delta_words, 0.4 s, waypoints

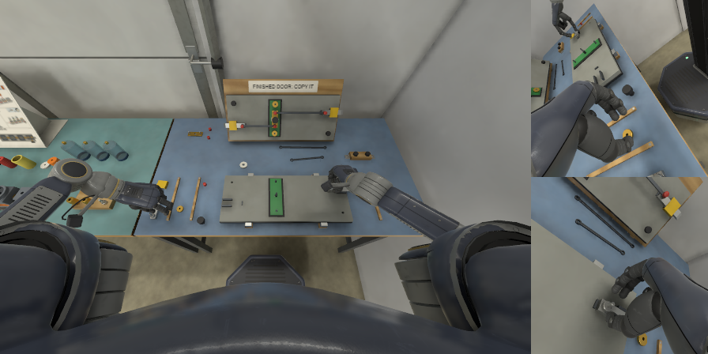R 262 616 318, 3 100 2, 0 -2 100, 28, tips 15 25 124, 24 68 125, 7 68 125, -10 40 65, -21 39 59. L -359 584 204, 0 100 0, -100 0 0, 32, tips 15 -24 124, 24 -70 125, 6 -70 125, -10 -40 66, -22 -39 60. Base. Head 0 60. Camera 692, 0 87 50, 100 0 0

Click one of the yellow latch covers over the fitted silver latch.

R left 1 up 16 tipaway 0 open 1t500500500i500500500m501500500r500500500l500501500 L right 0 tipaway 0 open 1t500500500i500500500m500500500r500500500l500500500 B500500500 E500499
